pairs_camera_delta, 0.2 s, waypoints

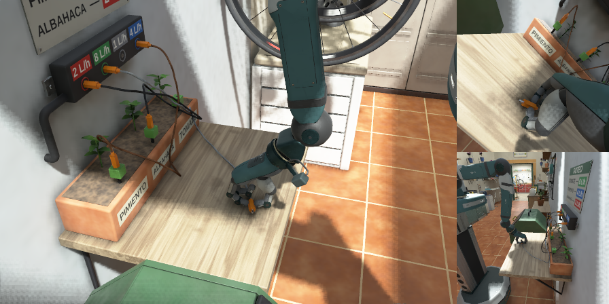R 46 117 914, 2 82 57, -97 -12 21, 5, tips 17 30 106, 19 55 107, 7 44 72. Base. Camera 619, -2 -82 -58

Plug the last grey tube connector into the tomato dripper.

position x=+1 y=+1 z=+1 rotation rx=+0.0 ry=+0.1 rz=-0.1 grip=-5 thumb thumb_x=+0 thumb_y=+7 thumb_z=-2 index index_x=+1 index_y=-7 index_z=-3 middle middle_x=+0 middle_y=+0 middle_z=-4 | base forward=+0 left=+0 turn_left=+0.0
